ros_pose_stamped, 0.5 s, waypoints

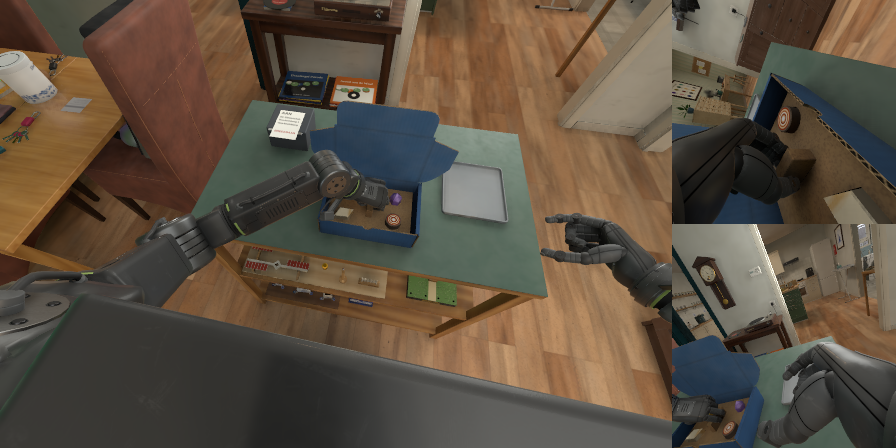R 390 -292 230, 23 85 -47, 97 -26 0, 35, tips 12 6 104, 12 72 105, 5 36 62, -9 34 56, -18 32 50. L 514 4 54, 42 3 -91, 0 100 3, 11, tips 12 -28 105, 20 -51 105, 5 -51 105, -9 -36 47, -18 -35 43. Base. Camera 118 12 629, 49 10 -87, 20 -98 0
right_pose: {position: {x: 0.3902, y: -0.2925, z: 0.2300}, orientation: {x: -0.679, y: -0.522, z: -0.410, w: 0.313}}
right_gripper: {position: 0.0352}
right_thumb: {thumb_x: 0.0124, thumb_y: 0.0063, thumb_z: 0.1042}
right_index: {index_x: 0.0119, index_y: 0.0721, index_z: 0.1052}
right_middle: {middle_x: 0.0054, middle_y: 0.0361, middle_z: 0.0622}
right_ring: {ring_x: -0.0085, ring_y: 0.0339, ring_z: 0.0557}
right_little: {little_x: -0.0181, little_y: 0.0325, little_z: 0.0502}
left_pose: {position: {x: 0.5142, y: 0.0035, z: 0.0540}, orientation: {x: 0.001, y: 0.977, z: 0.017, w: 0.215}}
left_gripper: {position: 0.0110}
left_thumb: {thumb_x: 0.0122, thumb_y: -0.0276, thumb_z: 0.1045}
left_index: {index_x: 0.0196, index_y: -0.0514, index_z: 0.1049}
left_middle: {middle_x: 0.0048, middle_y: -0.0511, middle_z: 0.1050}
left_ring: {ring_x: -0.0086, ring_y: -0.0360, ring_z: 0.0470}
left_little: {little_x: -0.0182, little_y: -0.0348, little_z: 0.0428}
base: {forward: 0.0000, left: 0.0000, turn_left: 0.000}

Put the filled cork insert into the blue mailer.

right_pose: {position: {x: 0.3900, y: -0.2924, z: 0.2302}, orientation: {x: -0.679, y: -0.522, z: -0.410, w: 0.312}}
right_thumb: {thumb_x: 0.0125, thumb_y: 0.0063, thumb_z: 0.1042}
right_index: {index_x: 0.0120, index_y: 0.0719, index_z: 0.1053}
right_middle: {middle_x: 0.0054, middle_y: 0.0362, middle_z: 0.0616}
right_little: {little_x: -0.0178, little_y: 0.0329, little_z: 0.0498}
left_pose: {position: {x: 0.5149, y: 0.0046, z: 0.0521}, orientation: {x: 0.002, y: 0.976, z: 0.020, w: 0.217}}
left_gripper: {position: 0.0000}
left_thumb: {thumb_x: 0.0122, thumb_y: -0.0446, thumb_z: 0.0985}
left_index: {index_x: 0.0184, index_y: -0.0428, index_z: 0.1020}
left_middle: {middle_x: 0.0048, middle_y: -0.0410, middle_z: 0.1010}
left_ring: {ring_x: -0.0089, ring_y: -0.0354, ring_z: 0.0468}
left_little: {little_x: -0.0178, little_y: -0.0348, little_z: 0.0427}
